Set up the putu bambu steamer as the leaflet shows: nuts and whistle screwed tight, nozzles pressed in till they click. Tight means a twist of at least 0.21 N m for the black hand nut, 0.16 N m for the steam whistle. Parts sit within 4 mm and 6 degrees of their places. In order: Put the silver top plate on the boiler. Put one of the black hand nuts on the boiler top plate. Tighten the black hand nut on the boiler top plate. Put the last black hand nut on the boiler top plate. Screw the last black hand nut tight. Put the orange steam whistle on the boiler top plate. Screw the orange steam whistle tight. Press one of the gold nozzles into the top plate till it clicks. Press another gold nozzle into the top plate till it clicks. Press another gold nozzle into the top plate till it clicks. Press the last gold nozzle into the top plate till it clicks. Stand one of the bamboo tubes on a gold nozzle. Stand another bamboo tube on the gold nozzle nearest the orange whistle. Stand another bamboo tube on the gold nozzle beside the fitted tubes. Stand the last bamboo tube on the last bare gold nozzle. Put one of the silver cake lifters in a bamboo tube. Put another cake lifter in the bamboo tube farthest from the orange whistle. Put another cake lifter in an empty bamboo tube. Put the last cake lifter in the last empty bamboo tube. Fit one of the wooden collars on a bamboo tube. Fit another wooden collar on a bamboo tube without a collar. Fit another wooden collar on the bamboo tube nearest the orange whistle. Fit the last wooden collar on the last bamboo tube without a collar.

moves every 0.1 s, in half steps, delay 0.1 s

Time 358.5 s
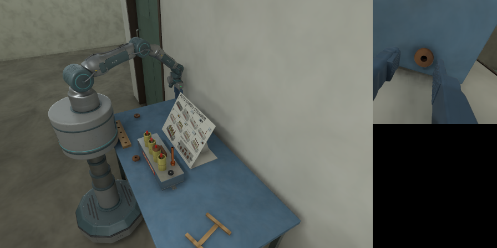C537 R486740654499600501450499587058e430618601

R505512507512500507500
R504524505510500506500
R502534501507500504500
R500538500
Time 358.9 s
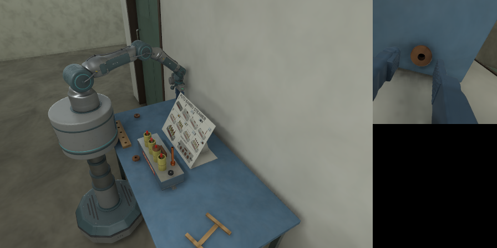C537 R487745655495600508450490586058e432623599

R501536498
R499528497
R498516496
R499506495
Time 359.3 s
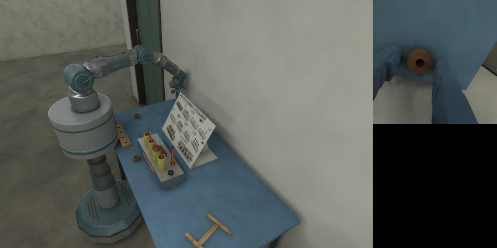C537 R488752656494599509450489586058e433630599

R502502492
R502500492
hold
hold
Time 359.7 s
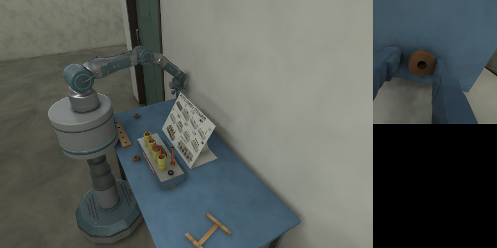C537 R488753655494599509450489586058e434631599

R498496499501500498460
R499496497500500500460
R498496496500500500460
R498498496500500500460
